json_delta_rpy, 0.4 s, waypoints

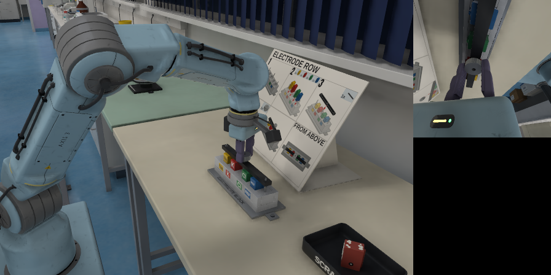R 528 -110 98, 0 0 -100, -90 -44 0, 28. Base. Camera 153 -727 484, 38 82 -43, 91 -42 -1

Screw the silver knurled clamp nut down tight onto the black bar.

{"arm": {"position": {"x": -0.2, "y": 11.5, "z": -1.1}, "rotation": {"roll": -0.6, "pitch": 0.4, "yaw": -49.7}, "grip": 0.00}, "base": {"forward": 0.0, "left": -0.1, "turn_left": 0.0}}
